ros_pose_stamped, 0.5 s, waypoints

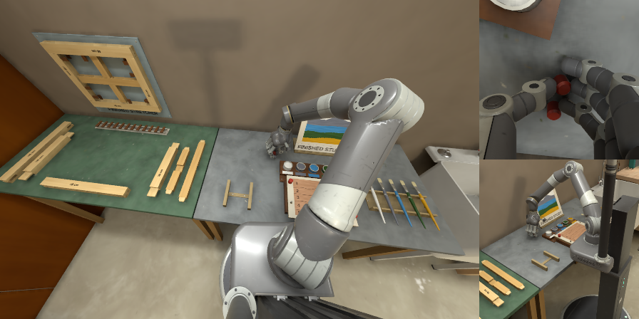R 608 -45 28, -1 8 -100, -15 99 8, 16, tips 0 -15 173, 30 11 174, 0 24 179, -30 11 174. Base. Camera 13 158 777, 58 1 -81, 2 -100 0
pose: {position: {x: 0.6076, y: -0.0450, z: 0.0276}, orientation: {x: 0.075, y: -0.996, z: -0.040, w: 0.002}}
gripper: {position: 0.0155}
thumb: {thumb_x: 0.0000, thumb_y: -0.0149, thumb_z: 0.1729}
index: {index_x: 0.0303, index_y: 0.0107, index_z: 0.1744}
middle: {middle_x: 0.0000, middle_y: 0.0240, middle_z: 0.1787}
ring: {ring_x: -0.0303, ring_y: 0.0111, ring_z: 0.1743}
base: {forward: 0.0000, left: 0.0000, turn_left: 0.000}

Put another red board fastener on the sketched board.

pose: {position: {x: 0.5978, y: -0.0552, z: 0.0876}, orientation: {x: 0.075, y: -0.996, z: -0.040, w: 0.002}}
gripper: {position: 0.0005}
thumb: {thumb_x: 0.0000, thumb_y: -0.0067, thumb_z: 0.1706}
index: {index_x: 0.0303, index_y: 0.0081, index_z: 0.1751}
middle: {middle_x: 0.0000, middle_y: 0.0062, middle_z: 0.1735}
ring: {ring_x: -0.0303, ring_y: 0.0086, ring_z: 0.1751}
base: {forward: 0.0001, left: 0.0000, turn_left: 0.001}
